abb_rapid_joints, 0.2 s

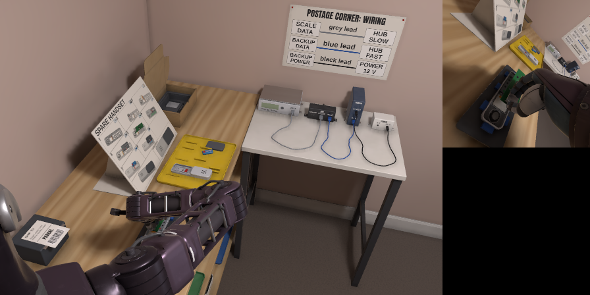R joints 60 65 -89 104 31 -73 105, 473 -359 80, 1 0 -100, 66 -75 1, 15, tips 13 25 104, 19 53 105, 4 52 105, -9 36 47, -18 35 43. Torso joints 713. Base. Camera -299 -46 1003, 64 -47 -60, -57 -82 4
MoveAbsJ [59.8,65.5,-89.3,103.8,30.7,-72.7,105.4], vmax, fine, tool0;
g_MoveTo 14.8;
Set_thumb [12.8,25.1,103.7];
Set_index [19.1,52.8,104.9];
Set_middle [4.5,52.2,104.7];
Set_ring [-8.6,36.1,47.3];
Set_little [-18.2,34.8,42.8];
Set_torso [713.3];
Set_base [0.0,0.0,0.0];

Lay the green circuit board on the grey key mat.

MoveAbsJ [58.5,64.2,-89.6,101.4,30.8,-71.2,105.2], vmax, fine, tool0;
g_MoveTo 0.0;
Set_thumb [13.8,42.1,97.7];
Set_index [18.2,44.8,102.5];
Set_middle [4.3,41.7,99.9];
Set_ring [-8.7,36.4,47.2];
Set_little [-17.9,34.8,42.8];
